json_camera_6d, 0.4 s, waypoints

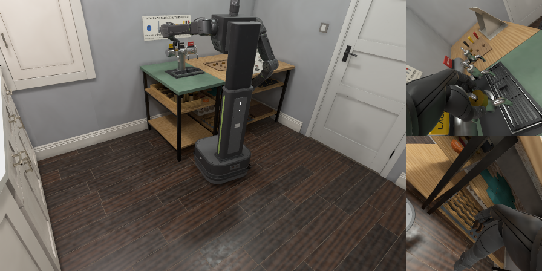R 391 -324 2211, 15 82 55, -56 -39 73, 81, tips 13 -10 103, 18 89 104, 3 90 105, -11 90 102, -24 88 86. L -243 -782 2135, -4 84 54, -71 36 -61, 28, tips 14 -19 104, 21 -60 105, 5 -60 105, -8 -34 48, -18 -34 44. Base. Camera 1515, 5 -84 -55
{"right": {"position": [0.391, -0.324, 2.211], "rotation": [-0.814, 0.420, -0.401, -0.561, -0.391, 0.730], "gripper": 0.081, "thumb": [0.013, -0.010, 0.103], "index": [0.018, 0.089, 0.104], "middle": [0.003, 0.090, 0.105], "ring": [-0.011, 0.090, 0.102], "little": [-0.024, 0.088, 0.086]}, "left": {"position": [-0.243, -0.782, 2.135], "rotation": [0.704, 0.412, -0.579, -0.709, 0.359, -0.607], "gripper": 0.028, "thumb": [0.014, -0.019, 0.104], "index": [0.021, -0.060, 0.105], "middle": [0.005, -0.060, 0.105], "ring": [-0.008, -0.034, 0.048], "little": [-0.018, -0.034, 0.044]}, "base": [0.000, 0.000, 0.000]}

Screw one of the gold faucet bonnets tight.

{"right": {"position": [0.391, -0.324, 2.211], "rotation": [-0.815, 0.420, -0.400, -0.561, -0.393, 0.729], "gripper": 0.081, "thumb": [0.013, -0.010, 0.103], "index": [0.018, 0.089, 0.104], "middle": [0.003, 0.090, 0.105], "ring": [-0.011, 0.090, 0.102], "little": [-0.024, 0.088, 0.086]}, "left": {"position": [-0.242, -0.782, 2.135], "rotation": [0.692, 0.420, -0.587, -0.721, 0.355, -0.596], "gripper": 0.028, "thumb": [0.014, -0.018, 0.104], "index": [0.020, -0.061, 0.105], "middle": [0.005, -0.061, 0.105], "ring": [-0.008, -0.034, 0.048], "little": [-0.018, -0.034, 0.044]}, "base": [0.000, 0.000, 0.000]}
